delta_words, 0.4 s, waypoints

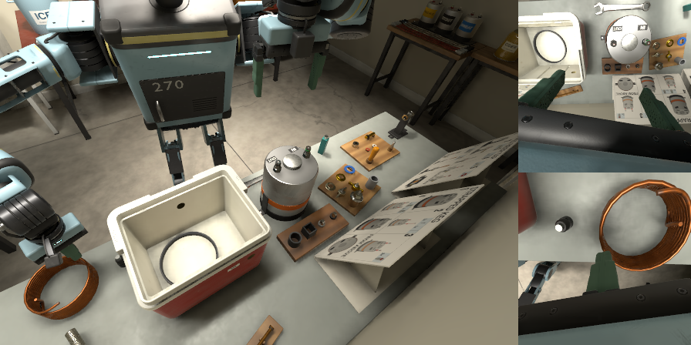R -442 671 266, -1 100 -1, -65 -2 -76, 0. L 71 275 468, 0 100 0, 95 0 32, 110. Base. Camera 1542, 4 76 65, 100 -6 0

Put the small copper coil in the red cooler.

R down 2 away 1 tipaway 0 open 40 L right 0 B500500500
